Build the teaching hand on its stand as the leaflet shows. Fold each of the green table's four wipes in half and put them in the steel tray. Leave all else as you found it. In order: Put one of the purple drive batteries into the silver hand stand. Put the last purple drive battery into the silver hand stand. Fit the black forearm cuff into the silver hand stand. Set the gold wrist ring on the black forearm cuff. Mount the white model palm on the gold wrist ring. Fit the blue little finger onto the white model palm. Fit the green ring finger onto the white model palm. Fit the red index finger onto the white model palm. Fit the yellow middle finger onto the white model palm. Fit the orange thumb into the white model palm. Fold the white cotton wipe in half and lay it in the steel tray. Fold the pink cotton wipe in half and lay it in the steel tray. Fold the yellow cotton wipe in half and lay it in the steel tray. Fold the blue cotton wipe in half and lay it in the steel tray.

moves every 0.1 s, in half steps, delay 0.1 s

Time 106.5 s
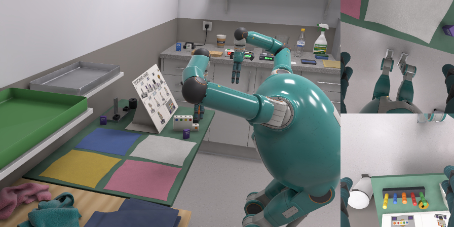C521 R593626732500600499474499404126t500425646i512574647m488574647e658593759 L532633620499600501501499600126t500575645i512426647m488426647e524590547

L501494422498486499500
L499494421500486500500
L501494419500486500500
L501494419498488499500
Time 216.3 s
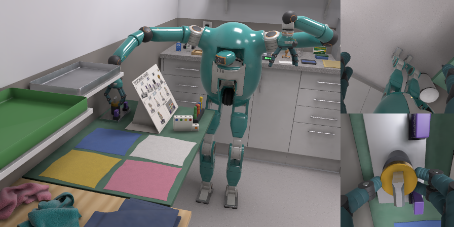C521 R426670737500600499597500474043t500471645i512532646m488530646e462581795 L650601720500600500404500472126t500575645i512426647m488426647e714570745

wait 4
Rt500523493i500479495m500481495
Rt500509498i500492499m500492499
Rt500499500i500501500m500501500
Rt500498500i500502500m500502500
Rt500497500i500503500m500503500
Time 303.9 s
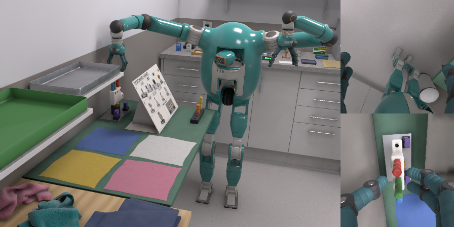C521 R431620746500600500597500476027t500478646i512522647m488522647e460564815 L649601720500600500404500472126t500575645i512426647m488426647e714570745

R579448499500494500500
R585462505501492498500
R588472512501492498500
R589478518500492500500
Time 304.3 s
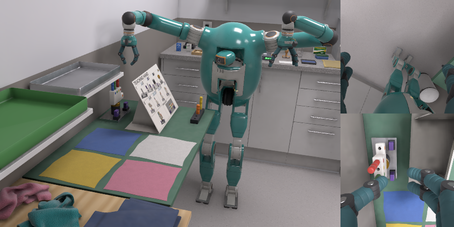C521 R449611747500600500598500481027t500478646i512522647m488522647e461561820 L649601720500600500404500472126t500575645i512426647m488426647e714570745

R594484521500490500500
R598488519499490497500
R596494515499488497500
R592502513501484498500
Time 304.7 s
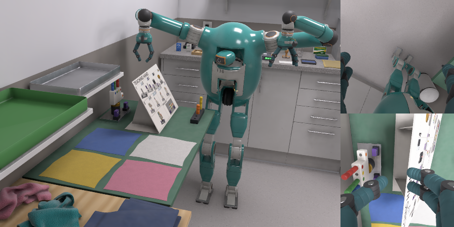C521 R470608751499600499599501489027t500478646i512522647m488522647e461560825 L649601720500600500404500472126t500575645i512426647m488426647e714570745

R595510512501482498500
R596516510501482498500
R594520509501480498500e503492481
R594524509501480498500
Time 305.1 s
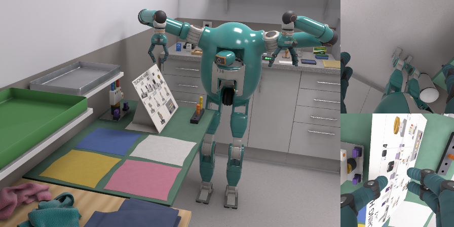C521 R491611754499600500600501503027t500478646i512522647m488522647e461559822 L649601720500600500404500472126t500575645i512426647m488426647e714570745

R592524510500482500500
R589530510500482500500
R590532509499482497500
R589534510499484497500
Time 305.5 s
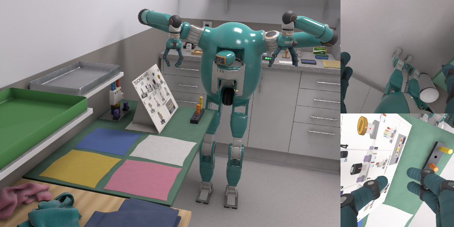C521 R510617756499600500599501517027t500478646i512522647m488522647e462559813 L649601720500600500404500472126t500575645i512426647m488426647e714570745

R591540512501486498500
R591546512501486498500e518502426
R591552512498486499500
R586556511498488499500
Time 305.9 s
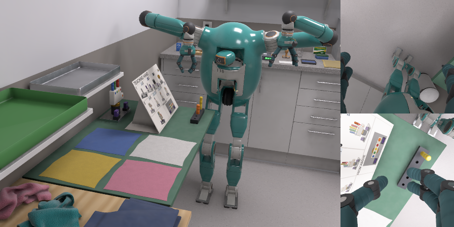C521 R530627759499600500596501528027t500478646i512522647m488522647e466560797 L649601719500600500404500472126t500575645i512426647m488426647e714570745

R577562510501488498500
R564566508501488498500
R552572505498488499500
R538574504498492499500
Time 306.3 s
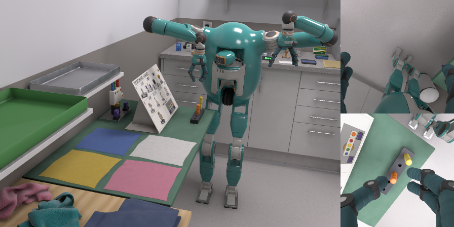C521 R544642761500600500593500536027t500478646i512522647m488522647e474568778 L649601719500600500404500472126t500575645i512426647m488426647e714570745

R525574502
R516570501e517546470
R508556498500500500500e512534482
R504540498e507526490
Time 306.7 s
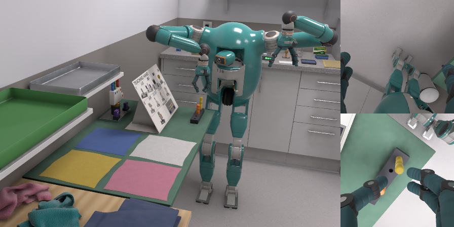C521 R549657761500600500593500537027t500478646i512522647m488522647e477578771 L649601720500600500404500472126t500575645i512426647m488426647e714570745

R501522498
hold
hold
R500498500
Ri500499500m500499500
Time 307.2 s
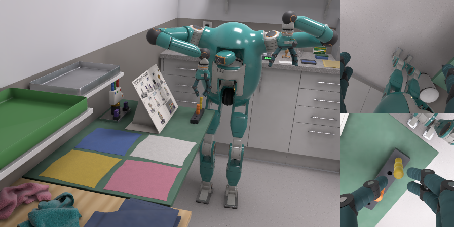C521 R549659761500600500593500537027t500478646i512522647m488522647e478580771 L649601720500600500404500472126t500575645i512426647m488426647e714570745

R500502500
R500506500
R500510500
R500512500
R499514502
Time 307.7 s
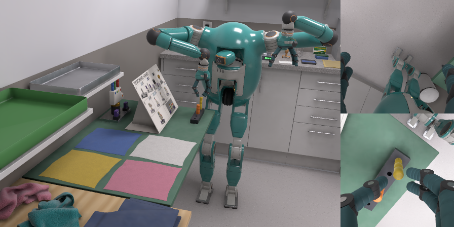C521 R549661761500600500593500537026t500478646i512521647m488521647e478581771 L649601720500600500404500472126t500575645i512426647m488426647e714570745

R499516502
R500516500
R502514501
R502510501
